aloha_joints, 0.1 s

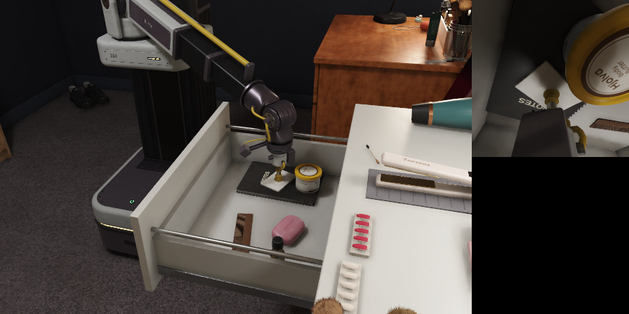R joints -58 74 125 125 0 -74 -74, 421 596 18, 0 0 -100, 74 67 0, 0. Torso joints 509. Camera 1360 806 687, -80 -28 -53, -31 95 -4
[-1.013, 1.296, 0.125, 0.125, 0.002, -1.294, -1.292, 0.00, 0.509]

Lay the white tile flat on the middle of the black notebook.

[-1.013, 1.294, 0.125, 0.125, 0.002, -1.292, -1.292, 1.00, 0.509]
